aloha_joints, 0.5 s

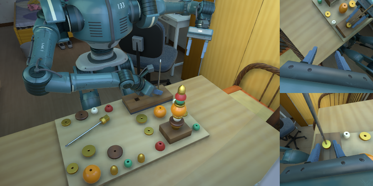R joints 72 21 -99 105 -89 30 -28, 338 132 850, -14 78 -61, 98 18 1, 42. L joints 118 110 -106 133 -79 81 -25, 306 357 969, 27 -32 -91, -76 -65 0, 60. Torso joints 358. Base. Camera 958 -255 1404, -71 34 -62, 44 90 0
[2.057, 1.916, -1.856, 2.321, -1.386, 1.410, -0.434, 0.54, 1.255, 0.372, -1.731, 1.827, -1.556, 0.517, -0.489, 0.38, 0.358, 0.000, 0.000, 0.000]

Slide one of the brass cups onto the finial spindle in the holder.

[2.052, 1.918, -1.867, 2.322, -1.395, 1.399, -0.438, 0.54, 1.436, 0.465, -1.660, 1.830, -1.326, 0.857, -0.672, 0.56, 0.361, 0.000, 0.000, 0.000]
